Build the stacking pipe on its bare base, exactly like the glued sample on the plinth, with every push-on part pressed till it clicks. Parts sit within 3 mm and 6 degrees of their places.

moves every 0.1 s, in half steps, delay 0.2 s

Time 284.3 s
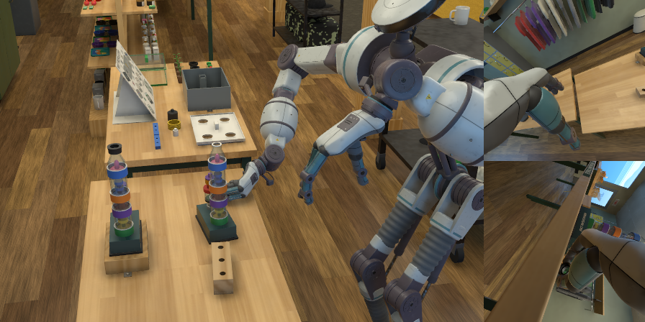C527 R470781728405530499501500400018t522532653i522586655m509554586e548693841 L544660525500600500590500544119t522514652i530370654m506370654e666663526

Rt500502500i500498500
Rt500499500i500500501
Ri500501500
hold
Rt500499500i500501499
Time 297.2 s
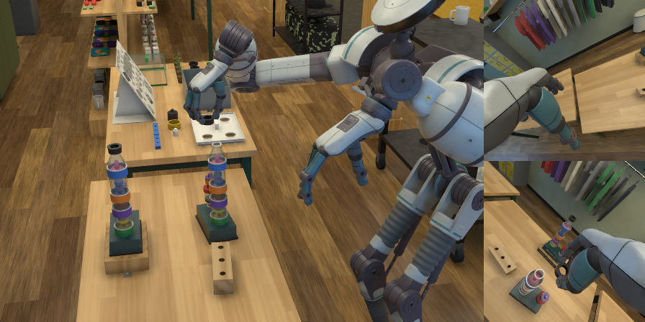C527 R467683677500600500412500453032t521530653i534582655m508582654e496687786 L543661524500600500590500544119t522514652i530370654m506370654e666663526

R518520479e496502489
R508534487e502516500
R503532494
R502520500
hold
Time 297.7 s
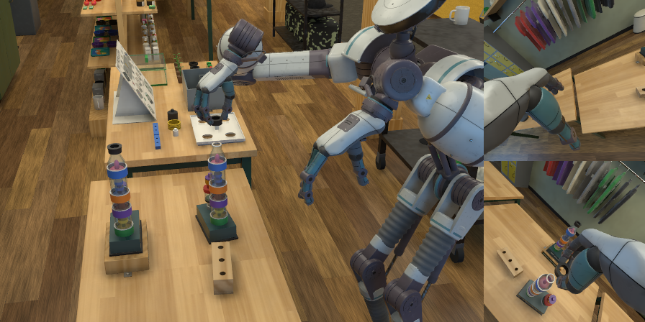C527 R474681669500600500412500452032t521530653i534582655m508582654e493681782 L544661524500600500590500544119t522514652i530370654m506370654e666663526

hold
R500500500
hold
hold
hold
R500500500
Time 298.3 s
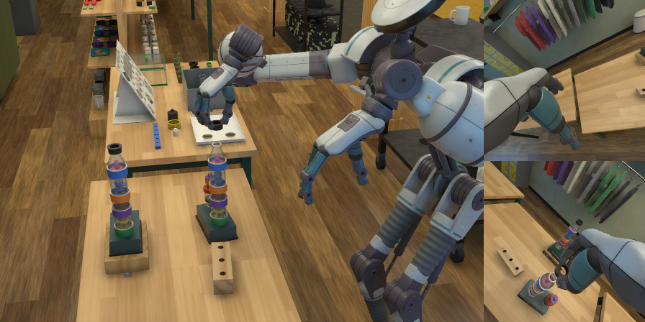C527 R475684669500600500412500452032t521530653i534582655m508582654e494682783 L543661524500600500590500544119t522514652i530370654m506370654e666663526

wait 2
R498510500
R498522500500500498500
R498534500
R498538500498500498500
R498538500
